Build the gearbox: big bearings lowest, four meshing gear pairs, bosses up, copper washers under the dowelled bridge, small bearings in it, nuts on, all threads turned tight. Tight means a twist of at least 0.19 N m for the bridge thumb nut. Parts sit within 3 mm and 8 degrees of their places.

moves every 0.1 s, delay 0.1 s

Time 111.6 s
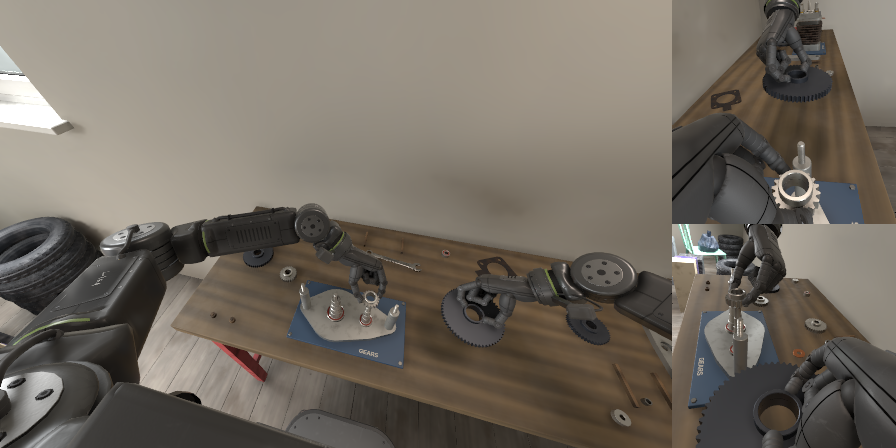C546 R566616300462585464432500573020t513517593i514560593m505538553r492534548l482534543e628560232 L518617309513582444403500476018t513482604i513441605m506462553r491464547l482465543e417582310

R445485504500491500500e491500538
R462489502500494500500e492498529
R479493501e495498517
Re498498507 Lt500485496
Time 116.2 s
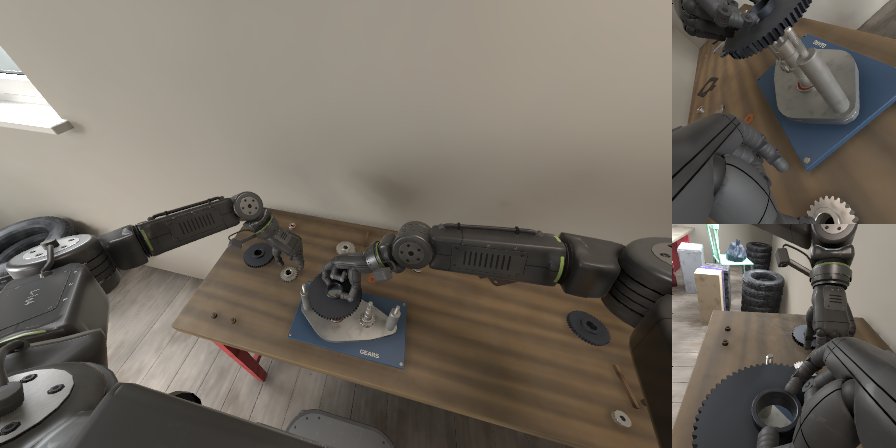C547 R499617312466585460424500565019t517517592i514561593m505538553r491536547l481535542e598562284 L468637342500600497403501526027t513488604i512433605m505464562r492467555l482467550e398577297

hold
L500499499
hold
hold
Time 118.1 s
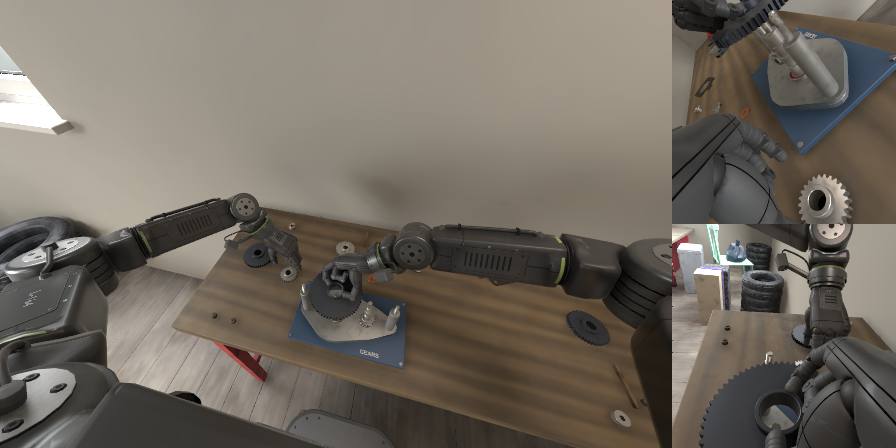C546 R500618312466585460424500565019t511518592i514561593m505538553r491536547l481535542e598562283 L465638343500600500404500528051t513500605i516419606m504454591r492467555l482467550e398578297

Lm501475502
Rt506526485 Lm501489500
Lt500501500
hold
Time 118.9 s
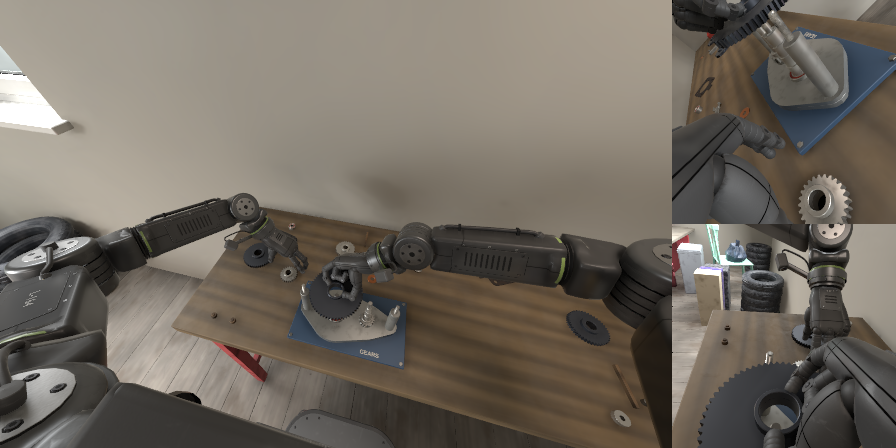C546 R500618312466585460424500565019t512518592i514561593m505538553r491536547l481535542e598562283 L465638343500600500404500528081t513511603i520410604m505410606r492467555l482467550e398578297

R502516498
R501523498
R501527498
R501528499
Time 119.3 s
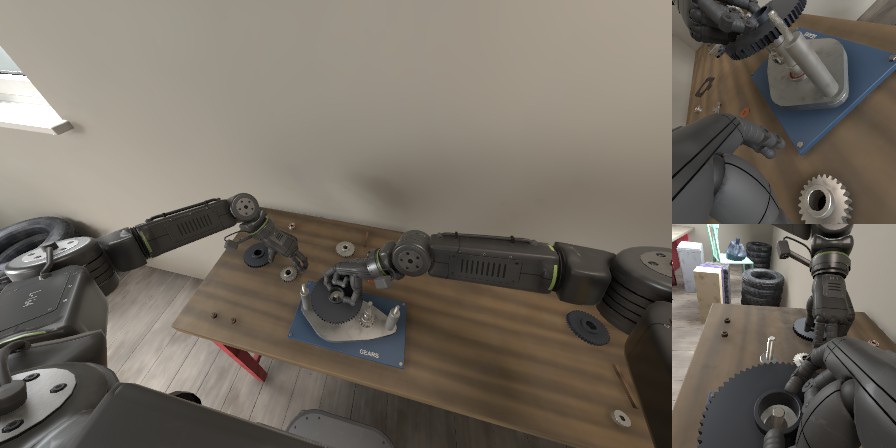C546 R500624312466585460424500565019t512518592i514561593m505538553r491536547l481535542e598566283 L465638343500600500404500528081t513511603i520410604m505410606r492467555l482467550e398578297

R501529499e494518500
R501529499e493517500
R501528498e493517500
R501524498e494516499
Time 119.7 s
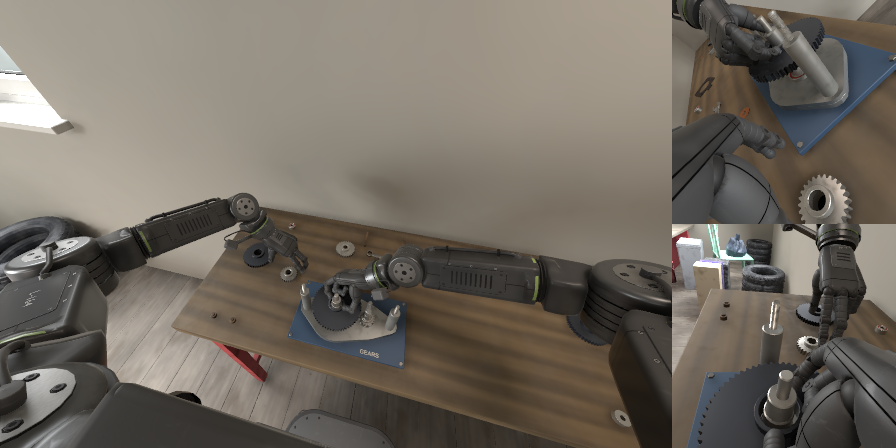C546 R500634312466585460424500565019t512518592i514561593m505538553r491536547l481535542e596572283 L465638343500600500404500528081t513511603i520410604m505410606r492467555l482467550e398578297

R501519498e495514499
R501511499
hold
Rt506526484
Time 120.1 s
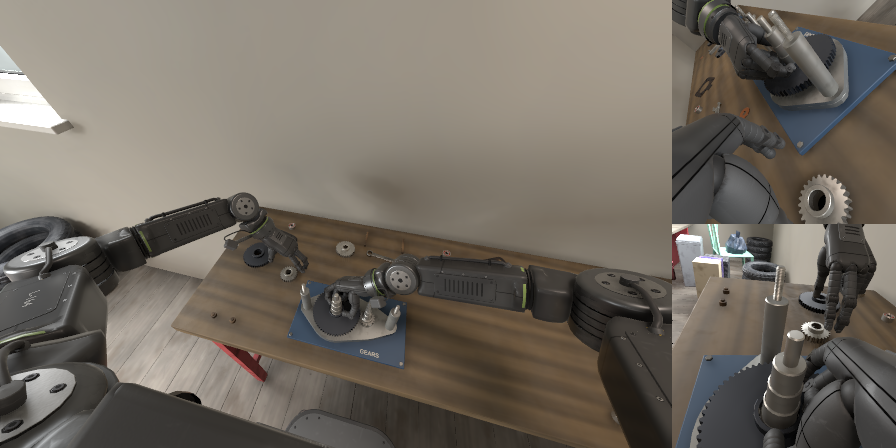C546 R500641312466585460424500565019t512518592i514561593m505538553r491536547l481535542e595576282 L465638343500600500404500528081t513511603i520410604m505410606r492467555l482467550e398578297

hold
hold
R500498498t502515494i503484493 L500502497t500495501i500506501m500506499
R500496498t498500500i500499500 L500505495t500489501i500511501m500511499
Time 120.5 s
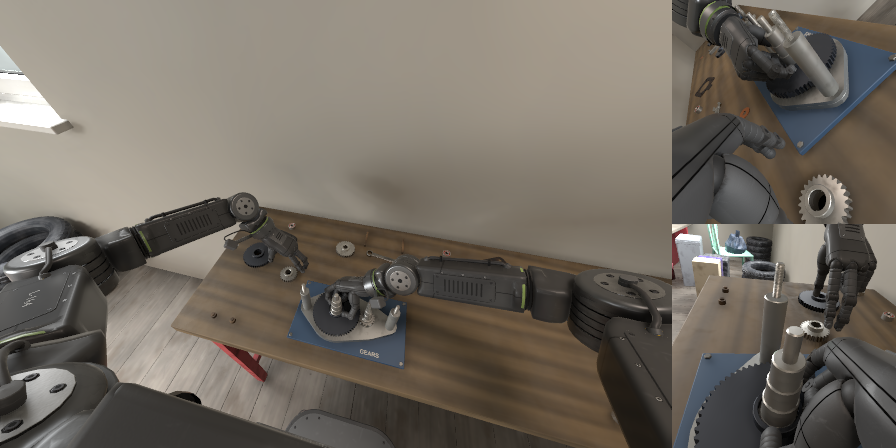C547 R500641312466585460424500565019t515518592i513561593m505538553r491536547l481535542e595577282 L465638343500600500404500528081t513511603i520411604m505410606r492467555l482467550e398578297

R500489498t498499500i500501500 L500511495t500489501i500513501m500511500
R500478498t499498500i500502500 L500514497t500494501i500503501m500501501
R501463498t500497500i500503500 L500512498t500493500i500502500m500503500r500500499l500500499
R503450499t499494499i499507499m500499504r500499504l500499501e510469502 Lt500498500r500499500l501500500
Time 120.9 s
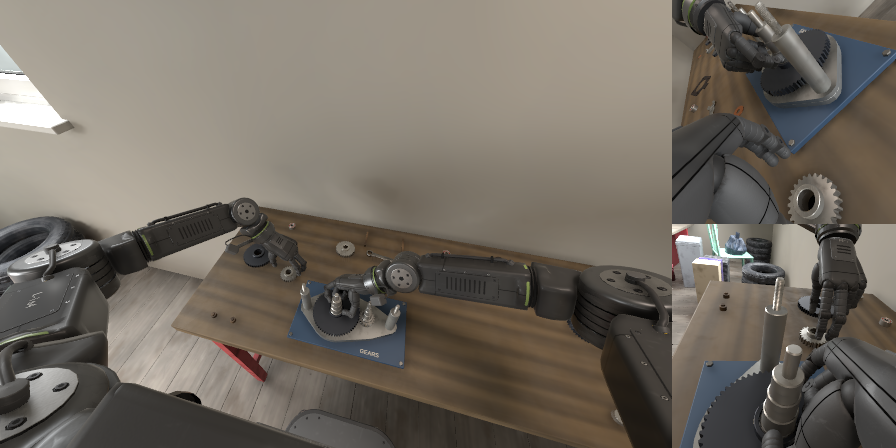C546 R500637312466585461424499565021t513516592i513562593m505538553r491536547l481535542e595575283 L465642343500600500404500528067t513500605i520421606m505419606r492467555l482467550e398579297

R511444502500502500500t498493499i499507499m500500505r500499503l501498505e516464497 Lt500498499m500504499
R522446504500505500500t499495499m500500505r500498506l500499503 Lt500498500i500503500m500505500r500500501
R539457507499509500500i500502499m500500505l501499505 Lt500496500i500501500m500502500
R553469510499512500500t501500499m500499504r500499504 L501499499t500489500i500505500m500505500r500500498l500500498
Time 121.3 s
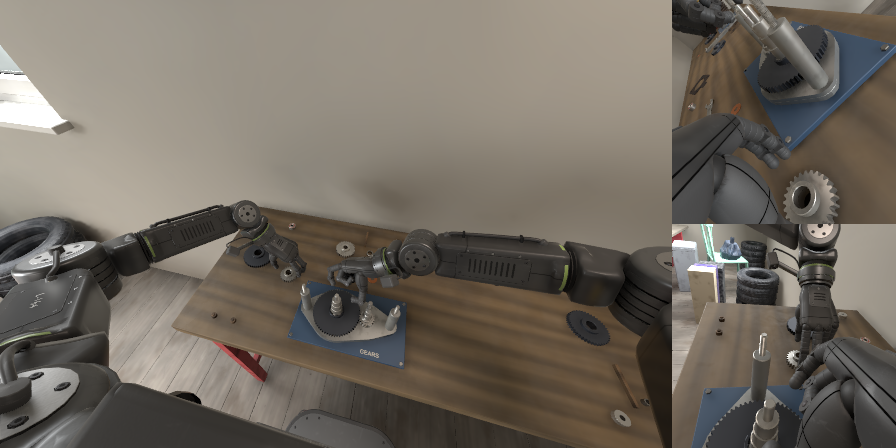C546 R505620313464585462427499568031t512510591i513569592m505537558r491534552l482534546e600564282 L465643342500600500404500528059t513496604i520424606m505424605r492466556l483467550e399580296

R562481512499514500500m500499503l501499503 Lt500499500i500499500m500501500r500500499l499500500
R566487514500515500500m500500502 Lt500502500i500501500r500500501
R566491514500515500500r500500501l500500501e531494460 Lt500505500r500500501l500500501
R566492514500516500500e526494462
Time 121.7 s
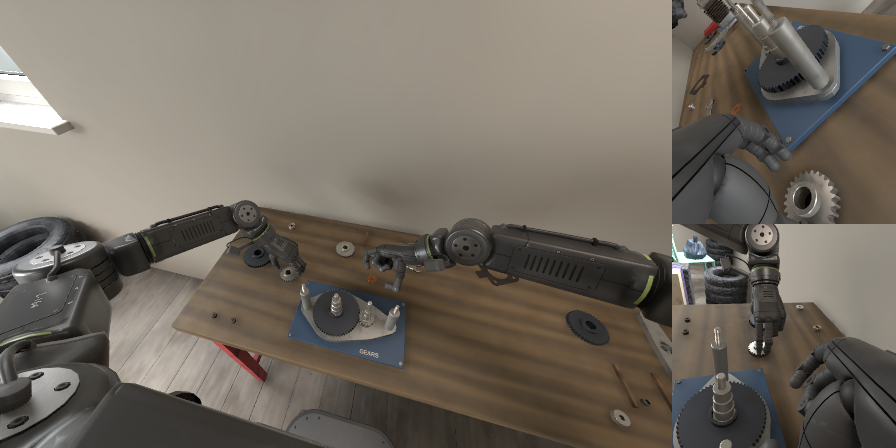C546 R524613318458585468439500579030t513510591i513569592m505536562r491533555l482533549e613560270 L465643343500600500404500528055t513493605i520426606m505426605r492466555l482467550e398580297

R566493514500517500500e523495462
R567494514500517500500e520496463
R567496514500517500500
R567497514500517499500
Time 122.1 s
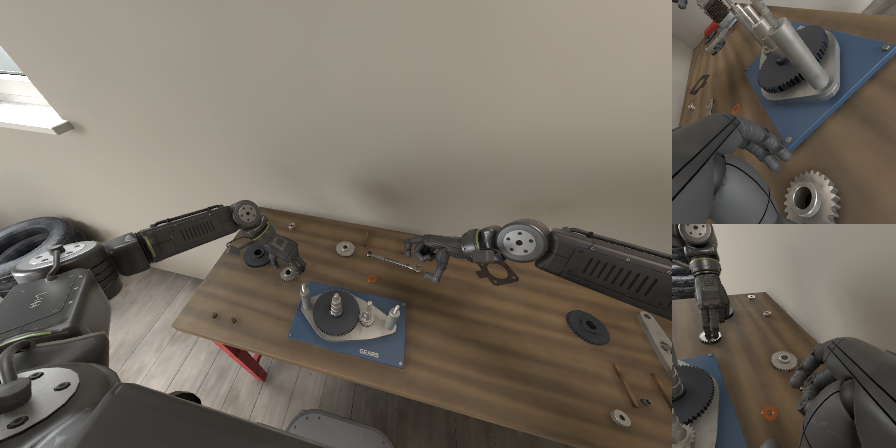C546 R547611324453585477455500589030t513510591i513569592m505537562r491534556l482533550e621558257 L465643343500600500404500528056t513494605i520426606m505426605r492466555l482467550e398580297

R566497514500517499500
R566497514500517499500
R566498514500517500500
R566498514500516500500
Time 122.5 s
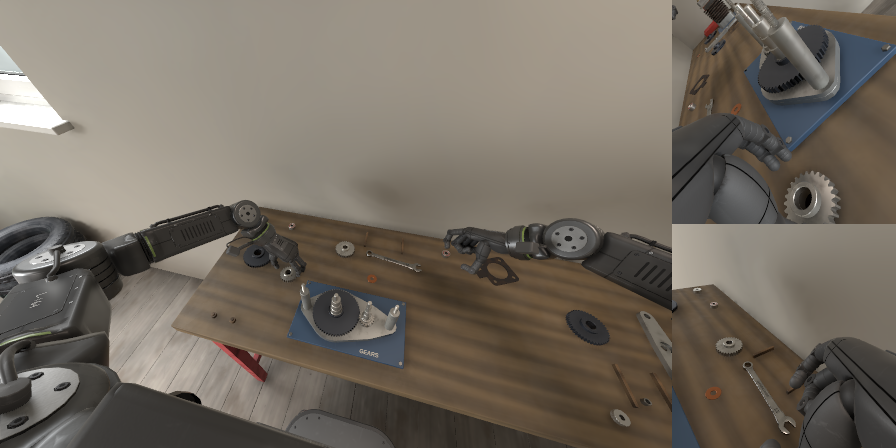C546 R569610329449585486474500597030t513510591i513569592m505537562r491534556l482533550e626558246 L465643343500600500404500528056t513495605i520426606m505426605r492466555l482467550e398580297

R565499514500515500500
R563498514500514499500e502498494
R554499511500511499500
R543499509500508499500
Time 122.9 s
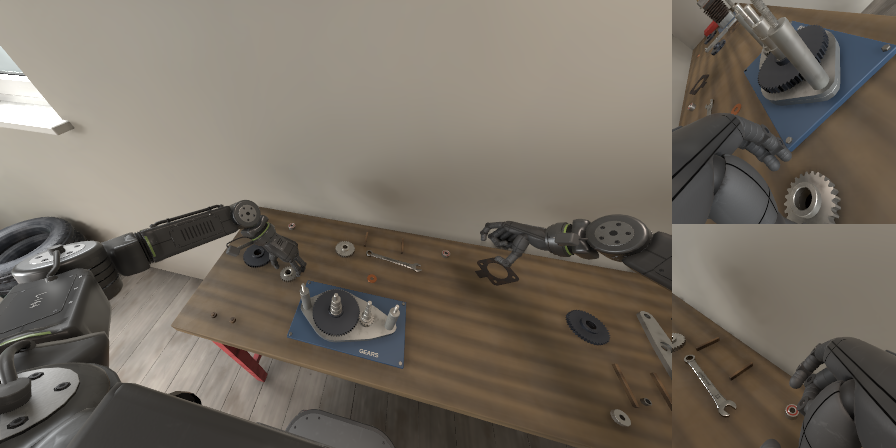C546 R591609335448585495491500600030t513510591i513569592m505537562r491534556l482533550e627558242 L465643343500600500404500528056t513495605i520426606m505426605r492466555l482467550e398579297

R525499505500505500500
hold
hold
R500499499
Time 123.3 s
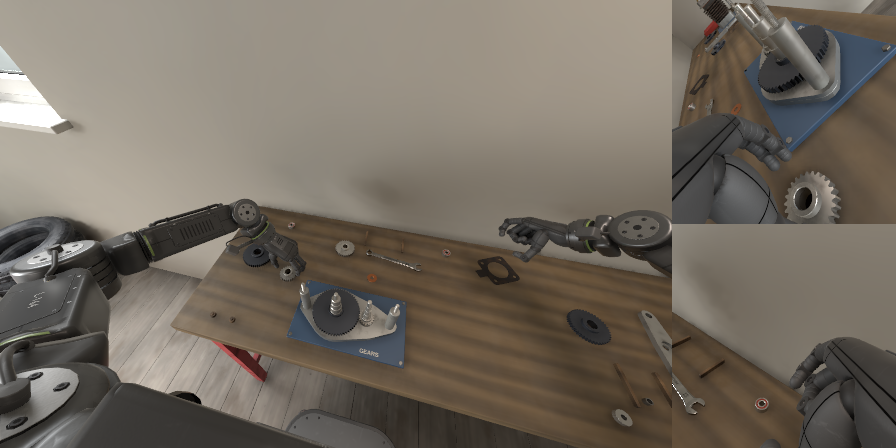C546 R600609337447585498497500600030t513510591i513569592m505537562r491534556l482533550e627557242 L465642343500600500404500528056t513495605i520426606m505426605r492466555l482467550e398579297

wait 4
R498500499 L499500500
R498500500
hold
L499500499
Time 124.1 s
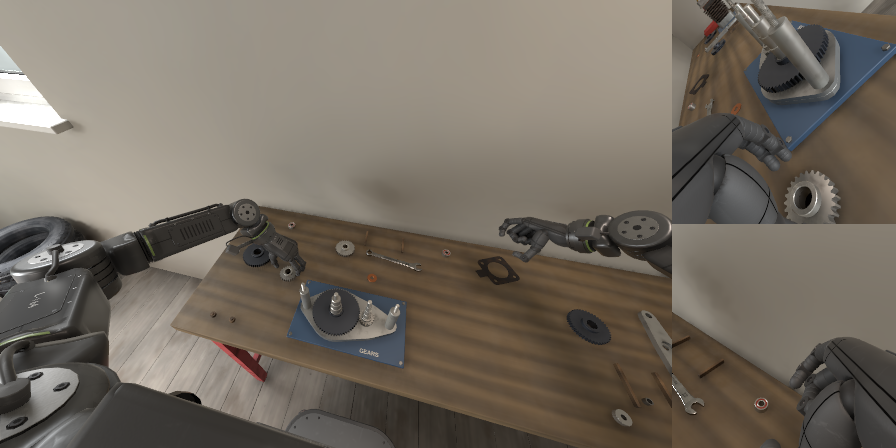C546 R600609337447585498497500600030t513510591i513569592m505537562r491534556l482533550e627557242 L465642343500600500404500528056t513495605i520426606m505426605r492466555l482467550e398579297

hold
hold
L499506499
L499512499501499500500
L499516499
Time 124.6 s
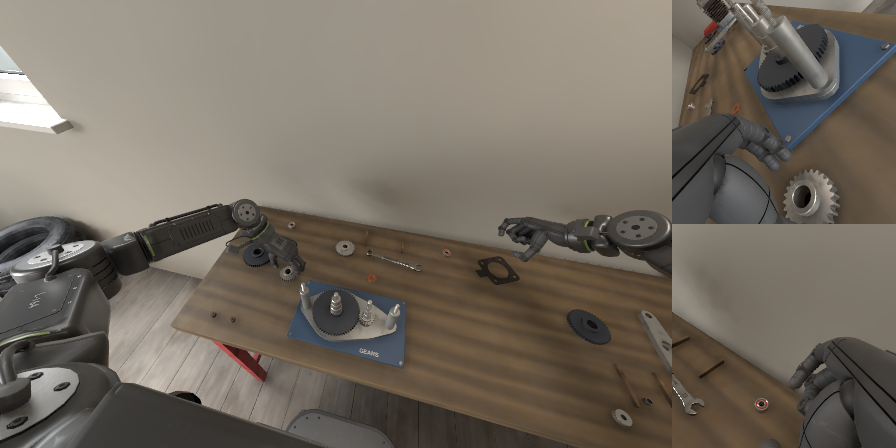C546 R600609337447585498497500600030t513510591i513569592m505537562r491534556l482533550e627557242 L465643343500600500404500528056t513495605i520426606m505426605r492466555l482467550e398580297

L499514499t500497500i500502500m500503500e505503502
L500510499500500500500t500495500i500504500m500505500
Li500504500
Lt500496500i500504500m500505500
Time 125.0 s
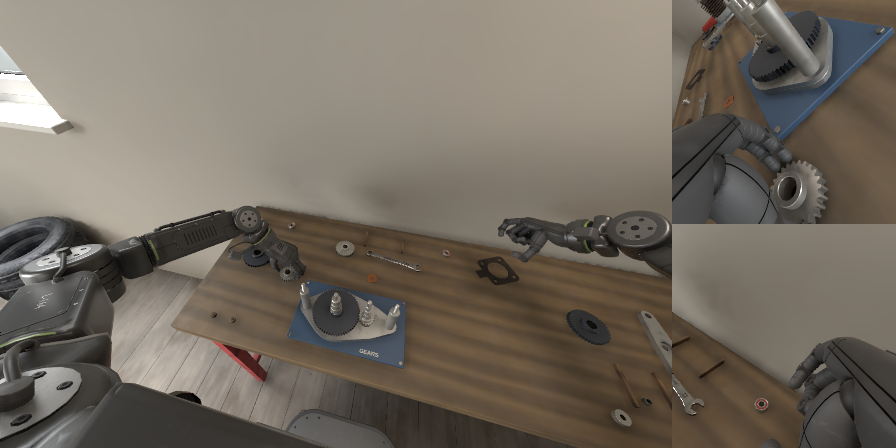C546 R600609337447585498497500600030t513510591i513569592m505537562r491534556l482533550e627557242 L464648343500600500404500527052t513492605i520428606m505428605r492466555l482467550e399582297

Lt500496500i500504500m500505500
L499501499t500496500i500504500m500505500
Lt500501500i500504500m500505500
Lt500501500i500505500m500499500
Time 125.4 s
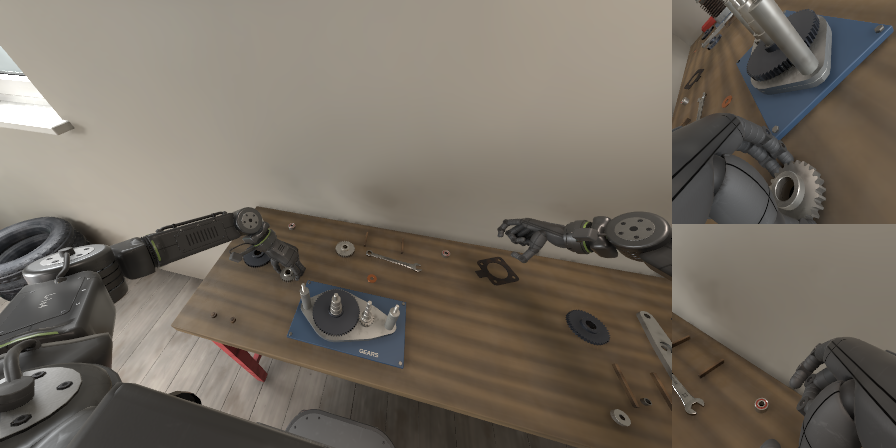C546 R600610337447585498497500600030t513510591i513569592m505537562r491534556l482533550e627558242 L465649343500600500404500527044t513490605i520432606m505435605r492466555l482467550e399582297

Lm500499500
R499499499 Li500505500
Li500505500
Li500506500
hold
Lt500497500i500502500m500501500
Lt501489499i499505499m500505499r500500499l500500499
Lt501482497i499509498m500508498r500500497l501500498
Lt501481497i499511498m500508498
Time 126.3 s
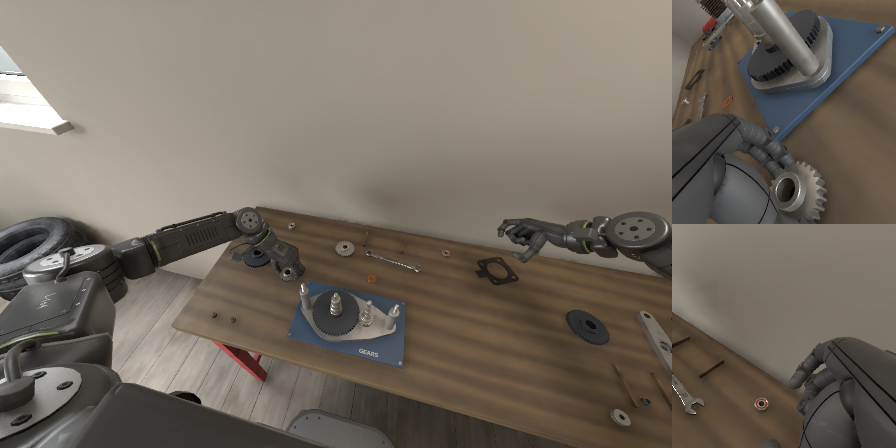C546 R600610337447585498497500600030t513510591i513569592m505537562r491534556l482533550e627558242 L465649343501600500404500527042t513490605i520435606m505435605r492466555l482467550e399582297

Lt501481497i499512498m500509498l501500498
Li499513498r500500498l500500498
R501499499 L499499499m500509498r500500498
R511499496 L499493499r500500498l500500498
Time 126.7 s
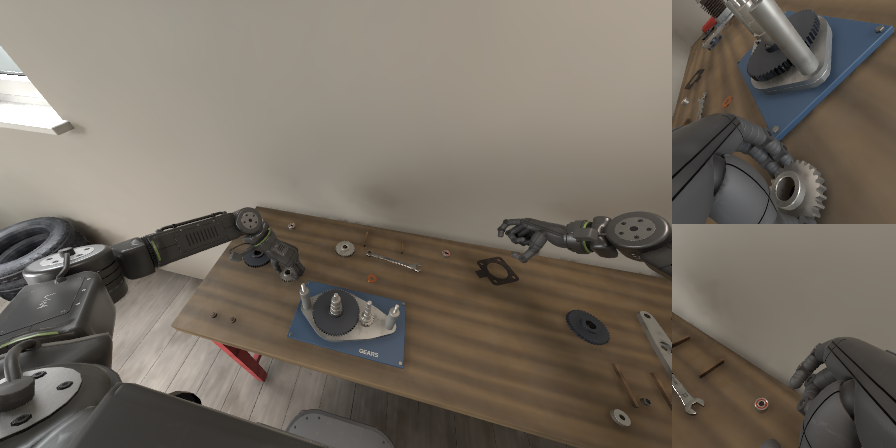C546 R600610337447585498497500600030t513510591i513569592m505537562r491534556l482533550e627558242 L465649343500600500404500527040t513488604i520436606m505436605r492466552l483467547e399582297

R523498493 L500483499500499501500
R532498491 L507467497500493500500t501487498i499508498m500505499r500500498l500499498
R533498490 L515455493500487500500r500500498
R524499492 L526451487500482500500t501485498i499509499m500506499r500500498l500499498
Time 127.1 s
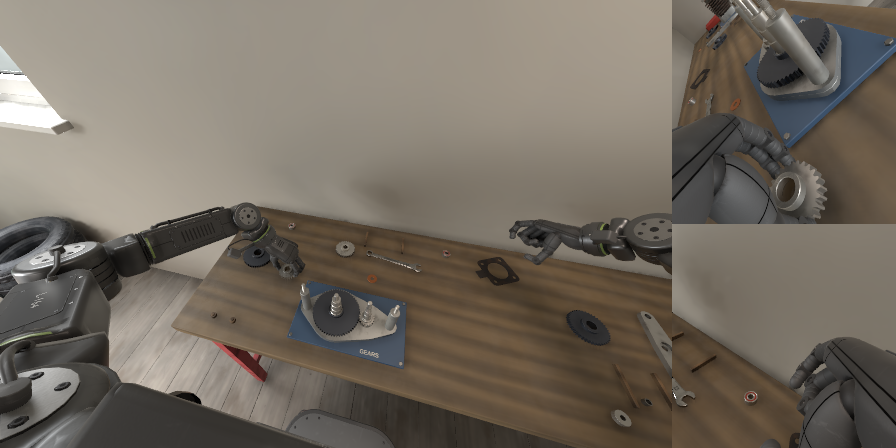C546 R607609335447585498497500600030t513510591i513569592m505537562r491534556l482533550e627558240 L466642342500600500403500523040t513489605i520436605m505436605r492466550l482467545e398580296

L534455484500479500500t501483497i499510498m500507498r500499498
L540463481500478500500t501481497m500508498l500499499
L542469481500477499500t501480497i499511498l500499499
L544474480500477499500r499499499
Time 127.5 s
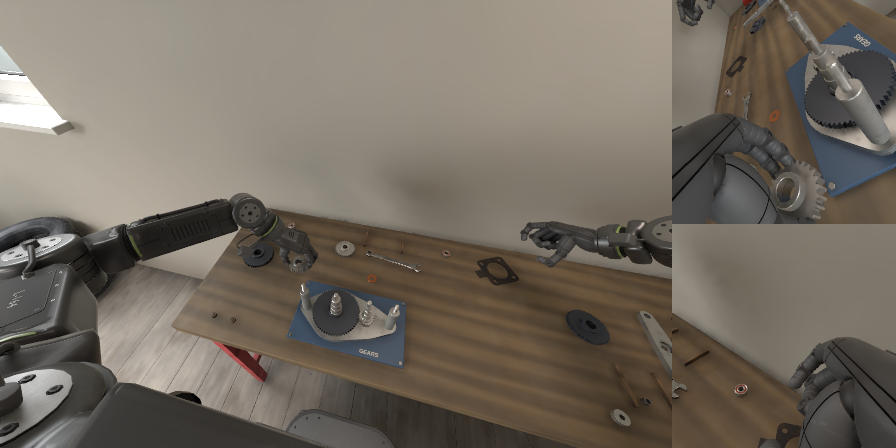C546 R612609334447585498497500600030t513510591i513569592m505537562r491534556l482533550e627559239 L477628338499600501400499500040t512489604i520437605m505436605r492466548l482466543e395575296

L544477480500477499500
L545480479500477499500e521503518
L545482480500477499500
L547483479500477499500
